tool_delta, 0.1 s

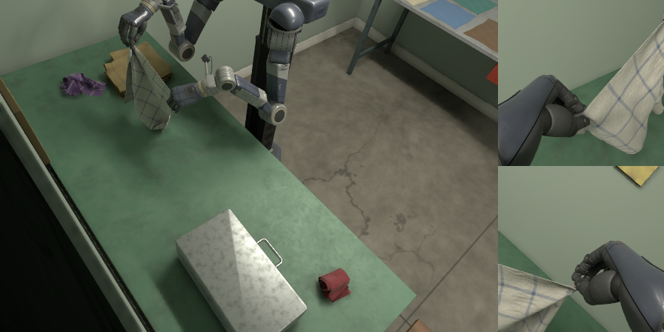R -355 855 1154, -26 87 -42, -46 -49 -74, 0, tips 16 50 120, 23 55 124, 3 56 124, -13 52 122, -28 54 110. L -194 983 1000, -46 86 23, 82 31 49, 0, tips 14 -42 125, 22 -50 126, 4 -49 125, -13 -47 122, -28 -49 109. Base. Camera 2041, 8 80 59, 100 -10 0

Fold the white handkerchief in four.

R502497501501500500500t503515492i497487494m501494497r500500500l500500500 L497495484501494503500t504469485i498517492m501509495r500499500l500500500 B500500500
